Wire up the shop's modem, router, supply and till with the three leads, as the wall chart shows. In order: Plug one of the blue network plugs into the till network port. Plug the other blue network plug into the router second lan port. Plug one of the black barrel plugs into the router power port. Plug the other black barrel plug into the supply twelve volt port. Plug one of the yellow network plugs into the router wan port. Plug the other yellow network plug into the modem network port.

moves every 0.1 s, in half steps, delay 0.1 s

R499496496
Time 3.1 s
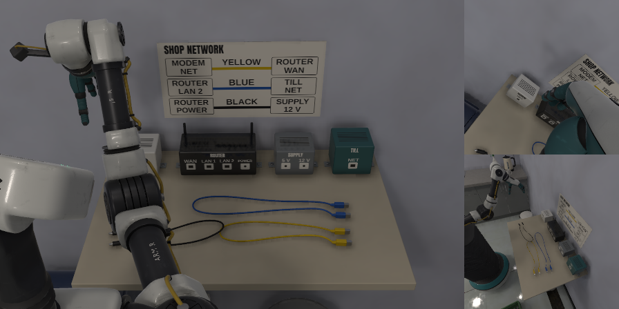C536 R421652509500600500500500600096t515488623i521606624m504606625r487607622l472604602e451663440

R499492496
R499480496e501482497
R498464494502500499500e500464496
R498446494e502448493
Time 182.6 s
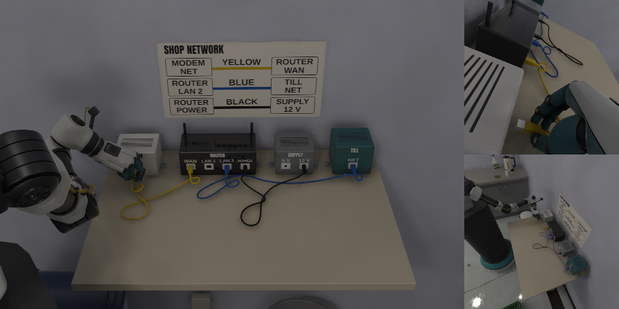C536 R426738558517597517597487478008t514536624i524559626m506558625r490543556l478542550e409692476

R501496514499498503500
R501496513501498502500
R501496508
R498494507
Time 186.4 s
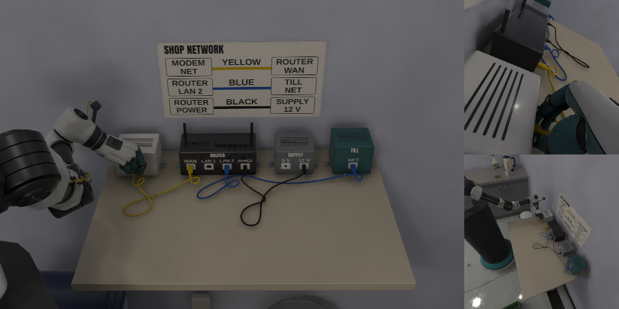C536 R426738563516597517597488479013t515534624i524562625m506562624r490541561l479540554e406688481

R499488492t501488501i500509500m500510501l500499504
R500480489t500492500m500505500r500500502
R500470485t500498500i500501500m500501500l500500502
R499460477r500500502
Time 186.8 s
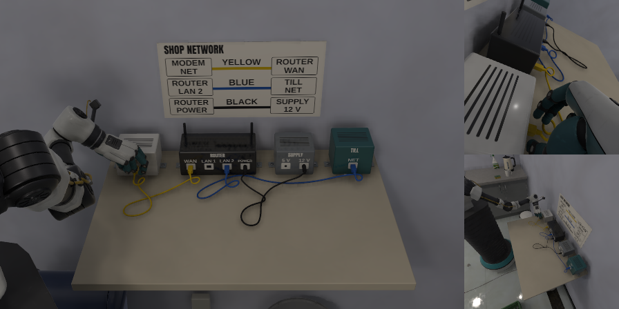C536 R426735562516597517597488479029t515525624i524569625m506569625r490541564l478539557e408689480

R498456468r500500502l501500502
R499456464
R498466468r500499501l500500502
Rr500499501l500500501
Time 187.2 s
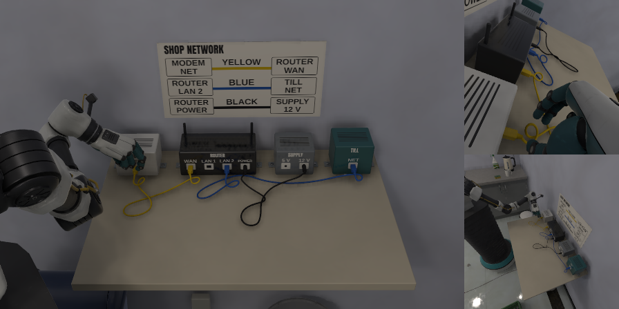C536 R426727556516597517597488479028t515525624i524568625m506568625r490541566l479539559e412693475

R498494494
hold
hold
R498496494505496496500t500494500i500506500m500506500
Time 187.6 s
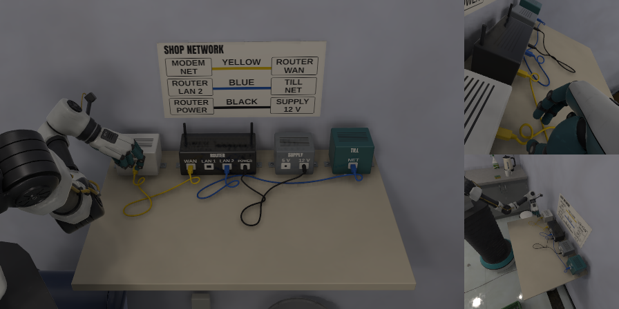C536 R426727556516597517597488479028t515525624i524568625m506568625r490540566l479539560e412693475

R498494490510492494500t500482500i500518500m500518500
R498494484515488490500t500480500i500520500m500520500
R496492480521486488500
R491488471526484485500
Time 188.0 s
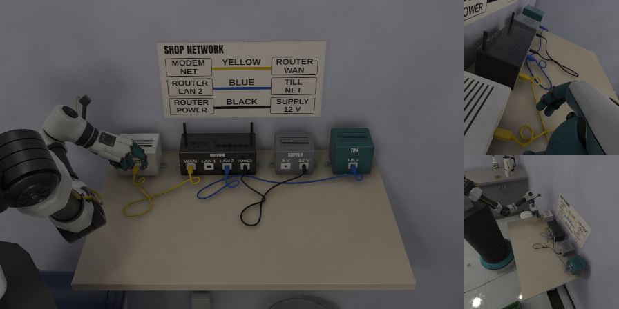C536 R425726553521593530597483486069t515505624i524589625m506589625r490540566l479539560e414698468

R489480466530486484500m500501500
R487470456532492483500
R484462448531500486500
R478464444524510491500
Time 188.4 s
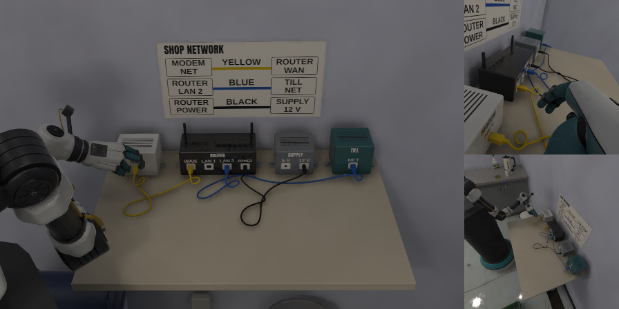C536 R423720546528583548596476486070t515504624i524589625m506589625r490540566l479539560e416705455

R473470446515518494500
R475478458505520496500
R481484473499516498500
R491492488
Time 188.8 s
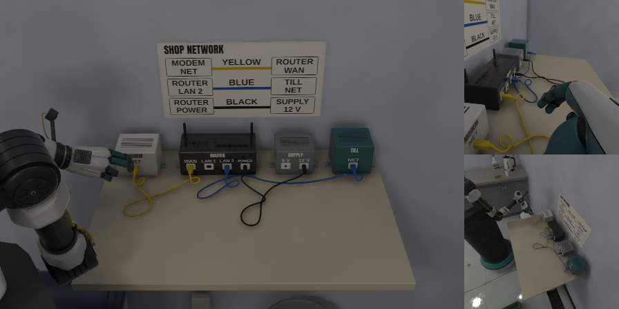C536 R419716538536579549593474474070t515504624i524589625m506589625r490540566l479539560e410707452

R496496495500504500500
hold
hold
hold
